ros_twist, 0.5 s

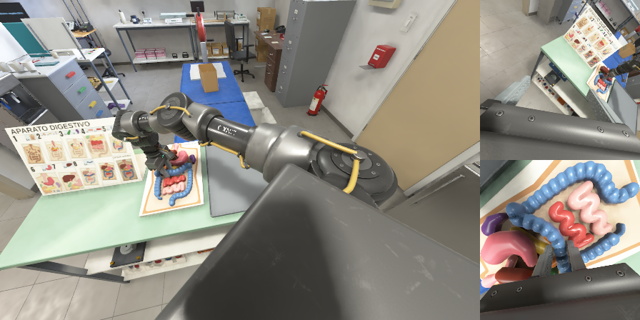R 645 -193 893, -9 -5 -99, -52 86 1, 29. L 375 432 1213, 72 -30 -63, -13 -95 29, 110. Base. Head -50 49. Camera 100 -60 1488, 42 -51 -75, -77 -64 0

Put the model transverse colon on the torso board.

right_twist: {linear: {x: 0.001, y: 0.001, z: 0.035}, angular: {x: -0.01, y: 0.00, z: 0.00}}
right_gripper: {position: 0.029}
left_twist: {linear: {x: 0.000, y: 0.000, z: 0.000}, angular: {x: 0.00, y: 0.00, z: 0.00}}
left_gripper: {position: 0.110}
cmd_vel: {linear: {x: 0.000, y: 0.000}, angular: {z: 0.000}}
head: {pan: 0.00, tilt: 0.00}
